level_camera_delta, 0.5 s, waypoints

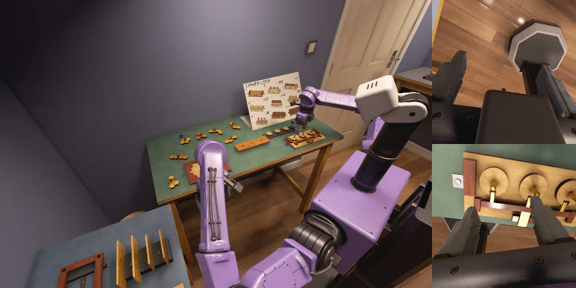R 442 662 914, 1 100 1, 75 -2 66, 65. L -39 557 388, 0 100 0, 75 0 66, 94. Base. Camera 748, -4 63 78, 100 7 0

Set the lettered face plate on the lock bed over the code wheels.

R330501491499407501500 L500500500500500500500 B500500500
